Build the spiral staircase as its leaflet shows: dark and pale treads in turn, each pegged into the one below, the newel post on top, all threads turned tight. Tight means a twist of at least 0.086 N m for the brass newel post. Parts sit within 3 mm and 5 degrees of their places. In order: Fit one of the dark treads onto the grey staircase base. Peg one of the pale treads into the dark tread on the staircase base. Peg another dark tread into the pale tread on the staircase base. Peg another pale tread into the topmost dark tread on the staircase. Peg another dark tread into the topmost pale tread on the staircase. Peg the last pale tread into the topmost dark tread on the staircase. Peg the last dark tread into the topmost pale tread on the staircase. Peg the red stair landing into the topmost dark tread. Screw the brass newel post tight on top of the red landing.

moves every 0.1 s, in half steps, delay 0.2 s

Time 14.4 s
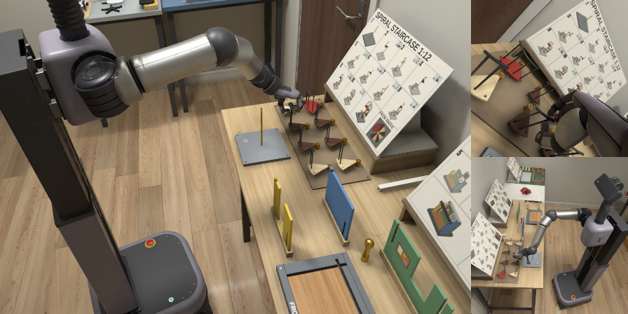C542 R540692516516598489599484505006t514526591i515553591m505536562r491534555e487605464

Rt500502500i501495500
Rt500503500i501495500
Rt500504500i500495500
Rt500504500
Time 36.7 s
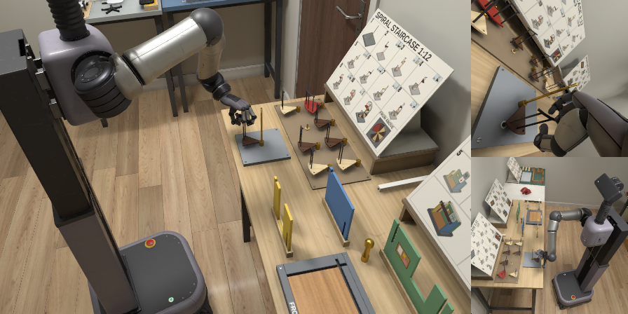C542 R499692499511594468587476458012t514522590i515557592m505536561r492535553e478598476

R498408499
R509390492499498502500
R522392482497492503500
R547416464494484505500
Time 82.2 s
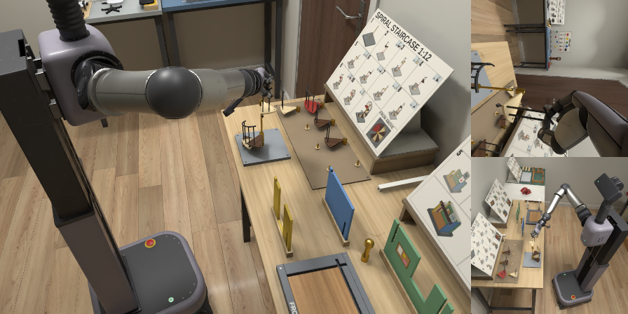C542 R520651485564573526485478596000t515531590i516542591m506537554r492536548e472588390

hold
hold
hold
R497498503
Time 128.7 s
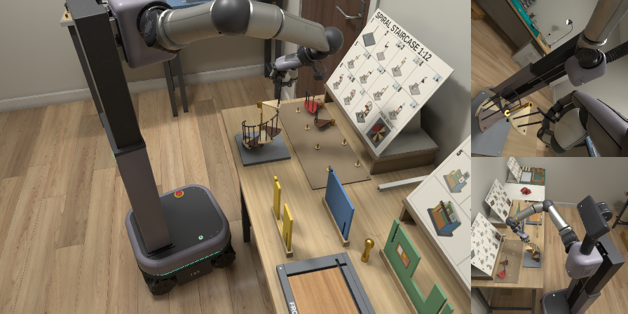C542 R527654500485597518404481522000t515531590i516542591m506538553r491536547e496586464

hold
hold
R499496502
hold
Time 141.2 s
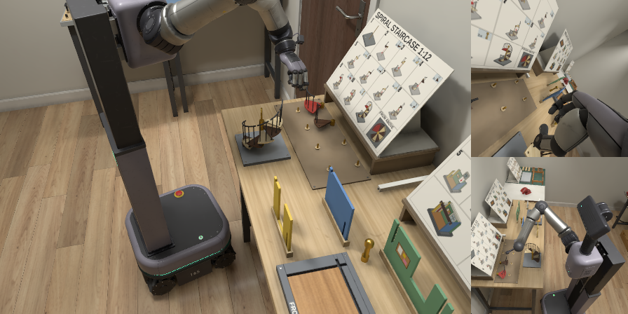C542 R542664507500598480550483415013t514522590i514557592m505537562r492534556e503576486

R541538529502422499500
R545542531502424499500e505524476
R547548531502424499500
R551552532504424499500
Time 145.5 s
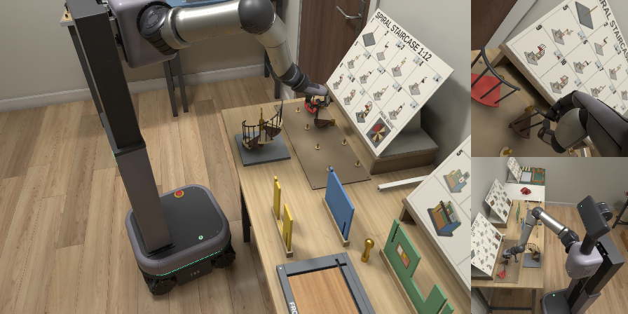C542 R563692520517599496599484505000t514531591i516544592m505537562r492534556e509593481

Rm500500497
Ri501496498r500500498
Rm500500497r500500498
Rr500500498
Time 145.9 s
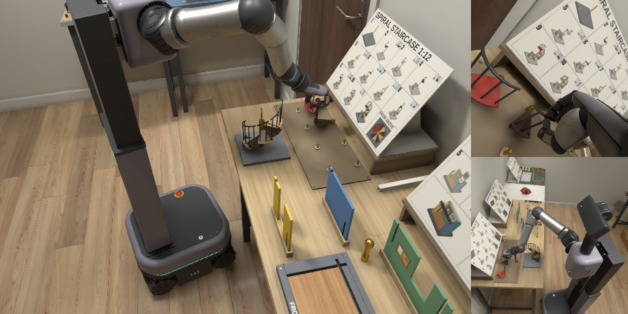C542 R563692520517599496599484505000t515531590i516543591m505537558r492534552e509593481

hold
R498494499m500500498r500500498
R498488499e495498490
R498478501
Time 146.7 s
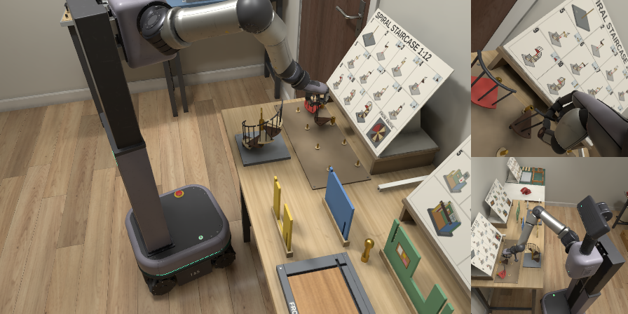C542 R563688520517599496599484505000t515531590i517543591m505538554r492535548e508591480

Rr499501499
hold
hold
hold
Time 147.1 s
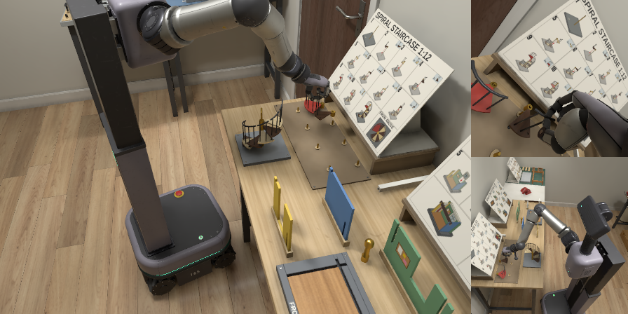C542 R563683520517599496599484505000t515531590i517543591m505538553r491536547e506587479

hold
R499486502
R498470501
R498442501
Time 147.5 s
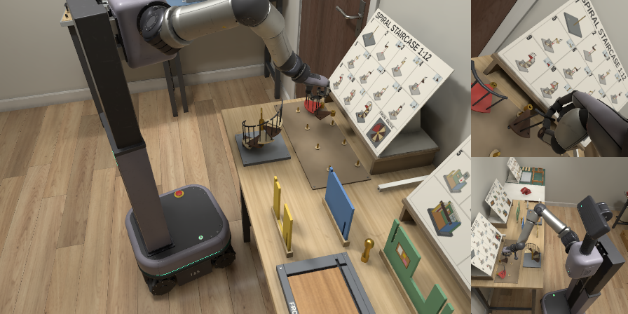C542 R563683520517599496599484505000t515531590i517543591m505538553r491536546e506587479

R495416503500502500500e465444491
R489396503500508500500
R479386506500518500500
R469390507500532500500
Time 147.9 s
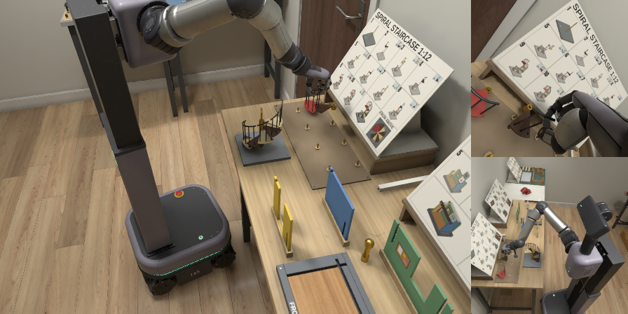C542 R562674520516599496599484505000t515531590i517543591m505538553r491536546e503582478

R457398510498544499500
R450412512498556499500
R446424513498562499500e467446546
R446434513499566502500
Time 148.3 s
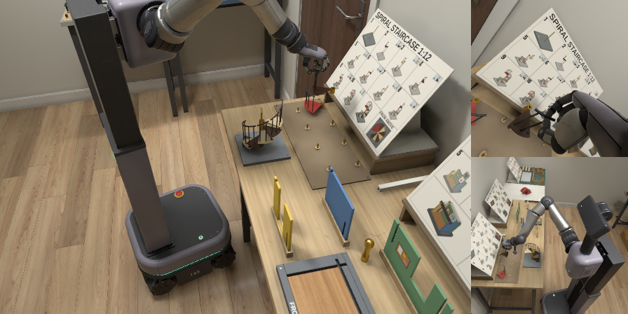C542 R558657521516599493598483488000t515531590i517543591m505538553r491536546e495569481

R448442513499568502500
R450450512499568502500
R452458513500570500500
R457466512500570500500
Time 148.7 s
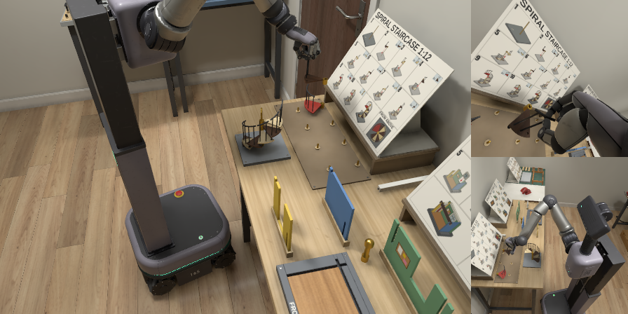C542 R550647523512599488588484455000t515531590i517543591m505538553r491536546e490561488

R462472509500568500500
R466478508499568502500
R467484505499568502500
R470490503498568501500
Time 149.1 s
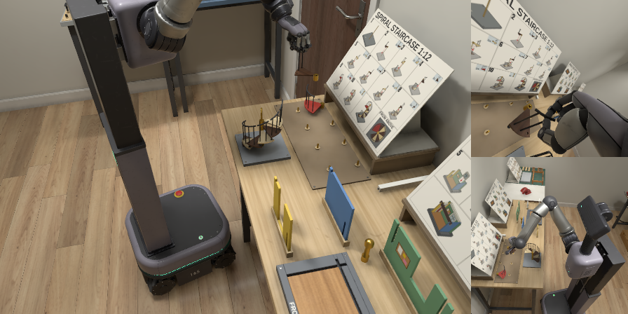C542 R543642524507599485565484426000t515531590i517543591m505538553r491536546e489558496

R472494502498568499500
R475496499500568500500
R476498495500568500500
R478498491500568500500
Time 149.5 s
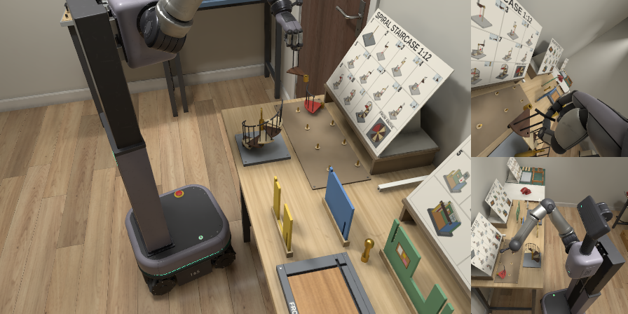C542 R538640524501599483534484407000t515531590i517543591m505538553r491536546e491559503

R478498489499568502500
R479498487500568500500
R480500483500568500500
R479500479500566500500
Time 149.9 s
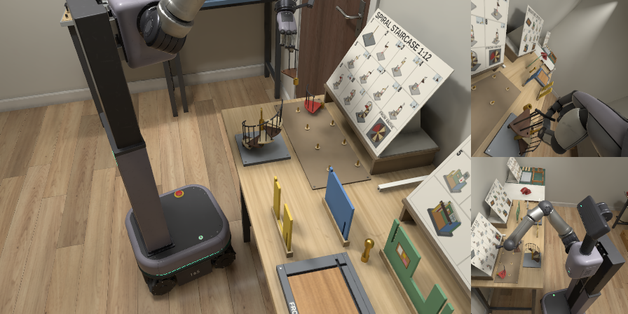C542 R535640522495599484497484401000t515531590i517543591m505538553r491536546e494561506

R480500477500568500500
R479498475499568502500
R477498472499568502500
R476498468500566500500
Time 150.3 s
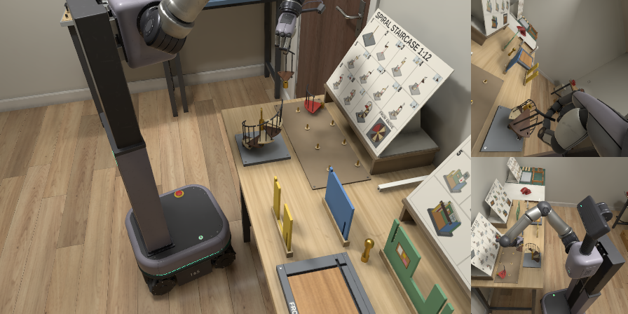C542 R532640519489599487462484409000t515531590i517543591m505538553r491536546e496563505

R475498465500566500500
R474498463500566500500
R474500461500566500500e493500460
R475508465499558502500
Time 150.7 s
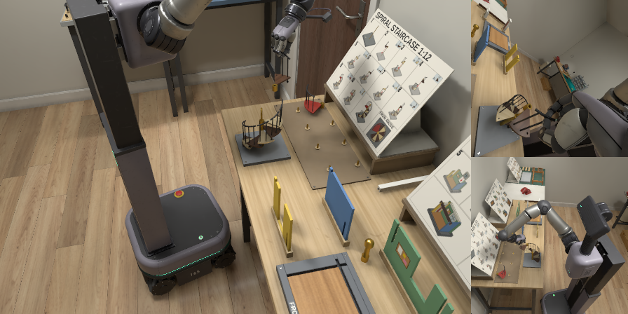C542 R528640514485599492432484429000t515531590i517543591m505538553r491536546e497564501

R478516470499550502500
R484528478499536502500
R488538486500524500500
R494542492t502504498i500495497
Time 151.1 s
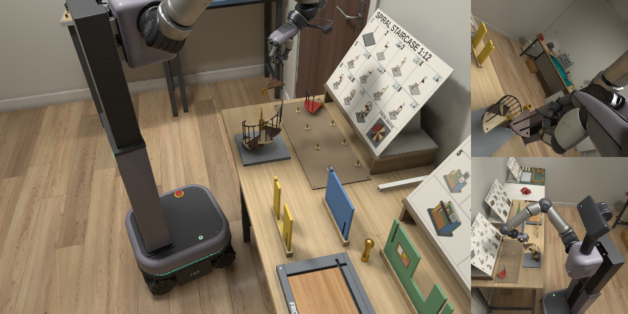C542 R525642509483599497413484453000t515531590i517543591m505538553r491536546e496564495

R497542497
R498534499
R498524501
R498514501
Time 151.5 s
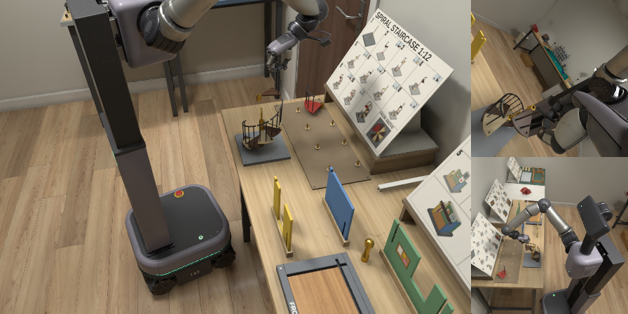C542 R524648507483599499410484460000t515531590i516543591m505538553r491536546e498567493

hold
hold
hold
hold
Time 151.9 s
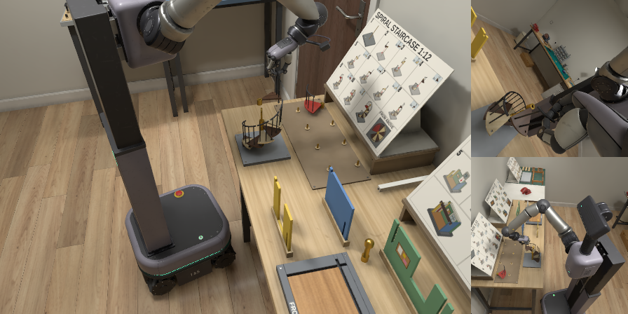C542 R524651507483599499410484460000t516531590i516543591m505538553r491536546e499568493

hold
hold
hold
R501498498504500499500
R501498496508500500500
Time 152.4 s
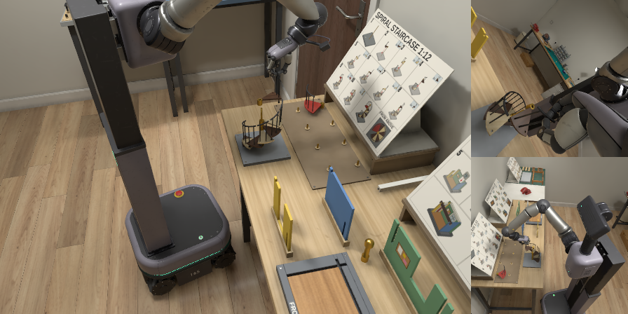C542 R524651507483599499410484460000t516531590i516542591m505538553r491536546e499568493

R504500495511500499500
R504500493513500500500
R504500493511500499500
R504498495510500501500
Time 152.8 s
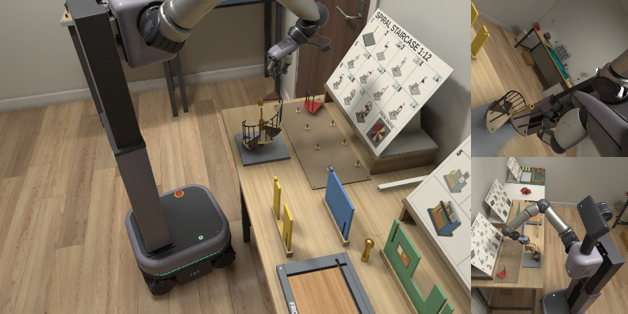C542 R524651506483599502410485459000t516531590i516542591m505538553r491536546e499569491

R501498496508500500500
R501498498
hold
hold
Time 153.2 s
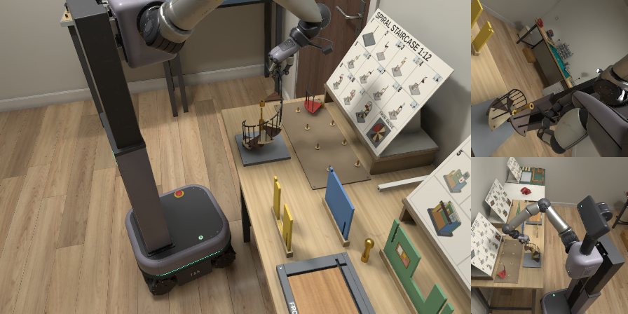C542 R525651505483598508410488459000t516531590i516542591m505538553r491536546e499569488

hold
Rt500504499
hold
hold
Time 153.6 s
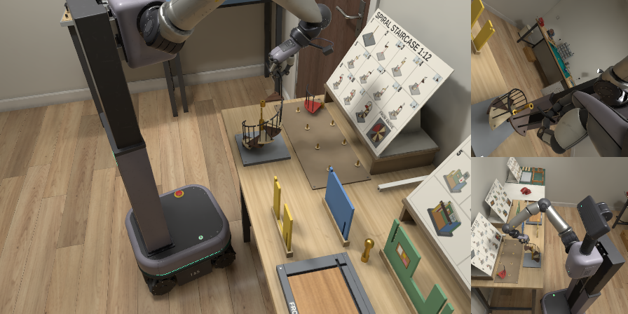C542 R526651505483598509410488458000t516531590i516542591m505538553r491536546e499569488

hold
R498498501502500501500
hold
R498498501501500502500
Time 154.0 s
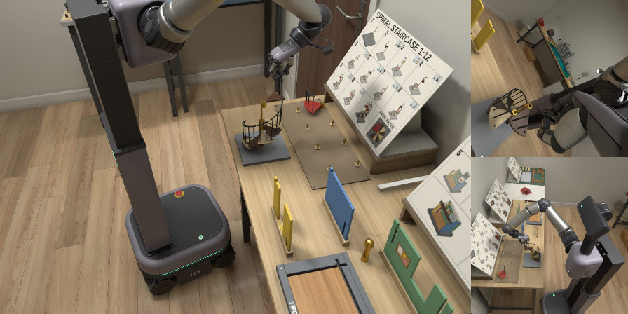C542 R526651505483598509410488459000t515531590i516542591m505538553r491536546e499569488

R498498499501500502500
R498498501501500502500
hold
R498498501
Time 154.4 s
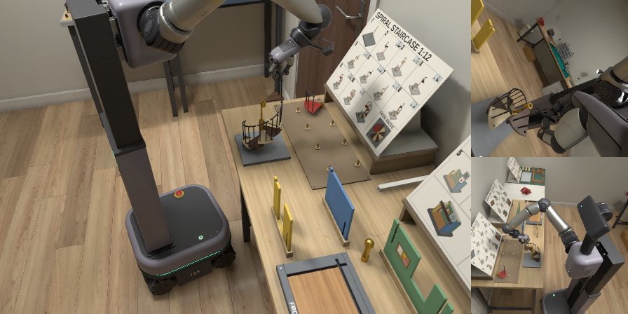C542 R525651505482598510410488458000t515531590i516543591m505538553r491536546e499570487

hold
hold
hold
hold
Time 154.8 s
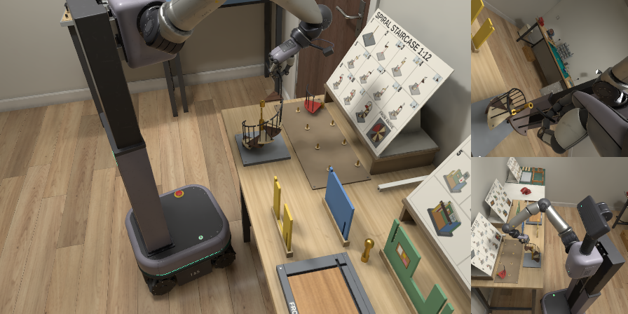C542 R525651505481598510410487458000t515531590i516543591m505538553r491536546e499570487

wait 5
R497500503
R495500503
R494498505
R494498505
hold
hold
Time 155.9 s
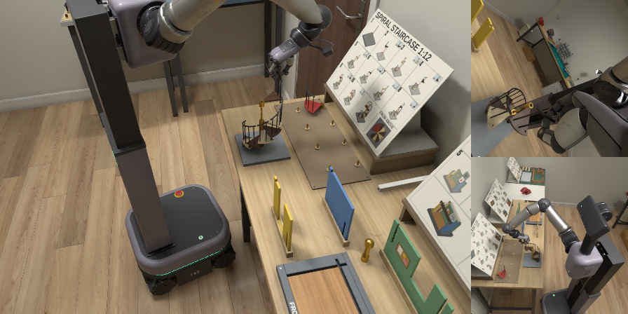C542 R525651505481598510410487458000t515531590i516543591m505538553r491536546e499570487

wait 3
R497502503
R499506504
R499512504
R499516502
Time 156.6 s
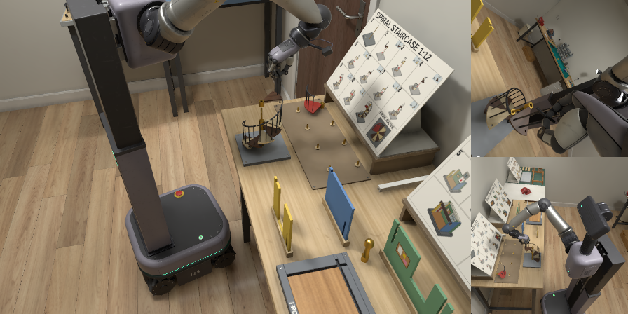C542 R525651506481598510410487458000t515531590i516543591m505538553r491536546e499570487

R498518501
R498516501e509514492
hold
hold
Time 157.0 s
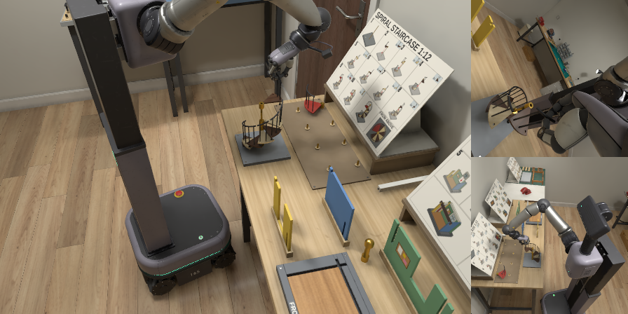C542 R525654506481598510410487458000t515531590i516543591m505538553r491536546e500571487

hold
hold
hold
R500510500500502500500
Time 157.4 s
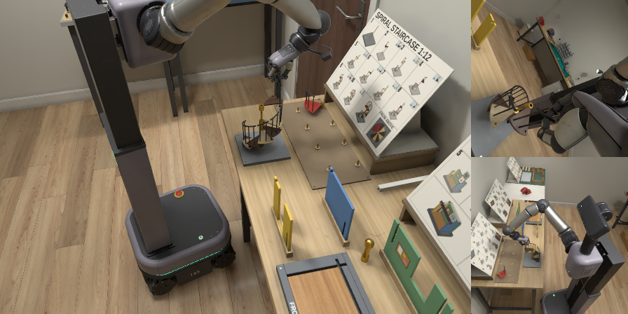C542 R525655506481598510410487458000t515531590i516543591m505538553r491536546e500572487

R500524500499506502500
R502540499498508501500e519530493
R502546499498510501500e521538487
R502542499e517534486
R500530500e513524491
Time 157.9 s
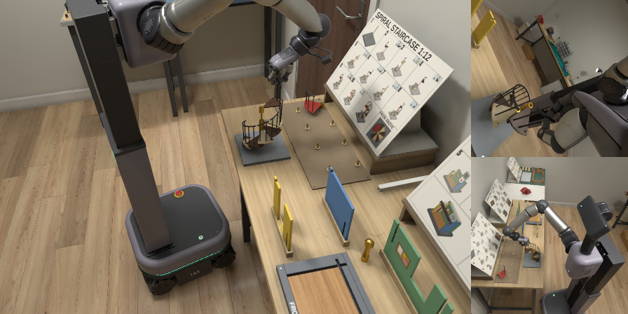C542 R525658506481598511409486460000t515531590i516543591m505538553r491536546e502574486

R498516501
hold
R498502501t499504498
hold
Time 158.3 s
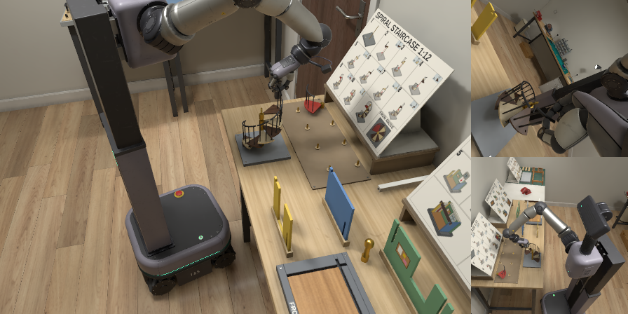C542 R526664506481598510408486463000t515531590i516543591m505538553r491536546e504578485

hold
hold
hold
R498498501500502500500
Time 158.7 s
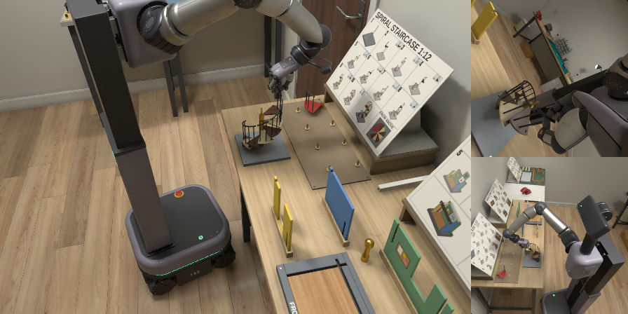C542 R526664506481598510408486463000t514531590i516543591m505538553r491536546e504579485

R499498502499502498500
R499502502498502499500
R502506501499502502500
R501508502499502504500
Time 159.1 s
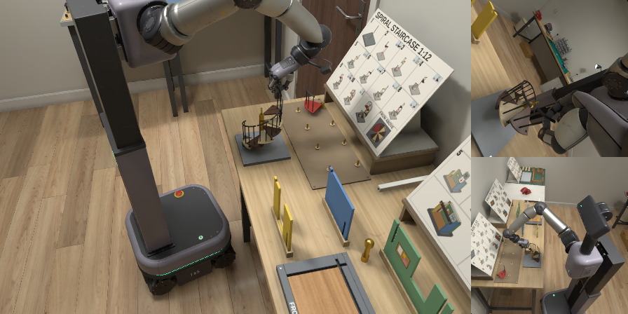C542 R526664506481598510408486464000t514531590i516542591m505538553r491536546e504579485

R502508501
R499506502499500502500
R499506502
hold
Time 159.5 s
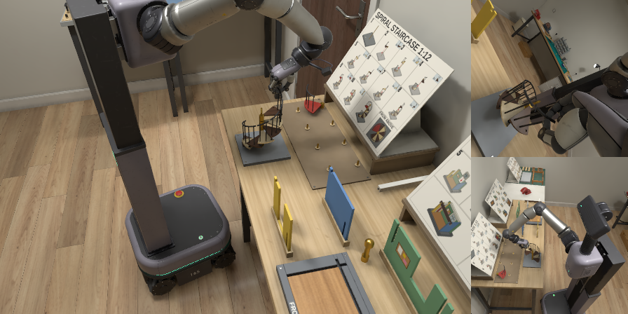C542 R526666506480597510408485465000t514531590i516543591m505538553r491536546e505580486

hold
hold
hold
hold
